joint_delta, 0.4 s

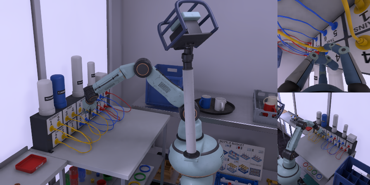R joints -18 36 82 -57 53 48, 644 42 153, 43 -54 -72, 90 21 38, 19, tips 0 28 102, 12 2 145, -13 2 145. Torso joints 286. Base. Camera -283 1545 889, 33 -88 -33, -93 -36 2

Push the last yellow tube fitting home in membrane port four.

R511529462490474467486t500500500i483497491m518497490 B500500500
